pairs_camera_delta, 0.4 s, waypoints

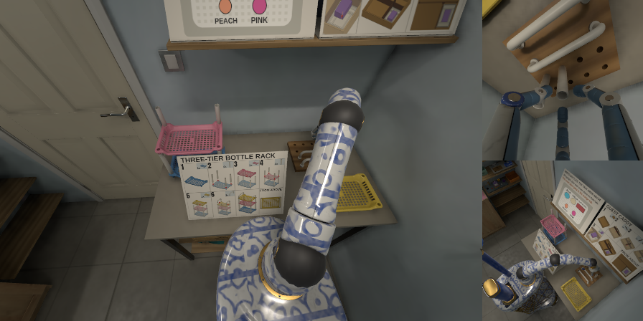R 412 -123 914, 8 45 89, -57 -71 41, 38, tips 0 -27 147, 24 14 147, -23 14 147. Base. Camera 787, 0 -60 -80

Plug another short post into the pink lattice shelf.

position x=+0 y=+16 z=+21 rotation rx=+0.1 ry=+0.1 rz=+0.0 grip=-14 thumb thumb_x=+0 thumb_y=+8 thumb_z=+0 index index_x=-6 index_y=-4 index_z=+0 middle middle_x=+6 middle_y=-4 middle_z=+0 | base forward=+0 left=+0 turn_left=+0.0
